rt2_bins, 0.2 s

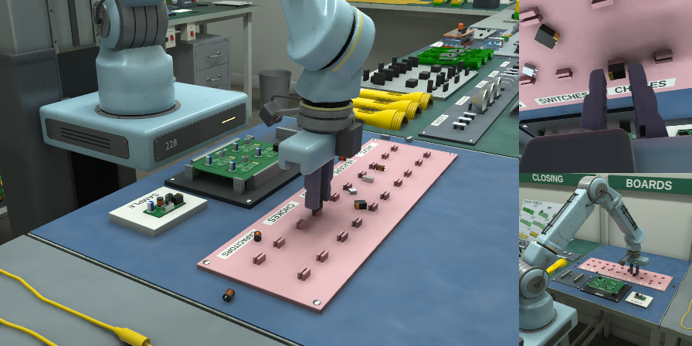R 559 -184 28, -1 0 -100, 0 -100 0, 20. Base. Camera 839 -766 319, -50 78 -38, 84 54 0

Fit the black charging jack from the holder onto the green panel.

0 128 128 126 126 126 126 186 128 128 128
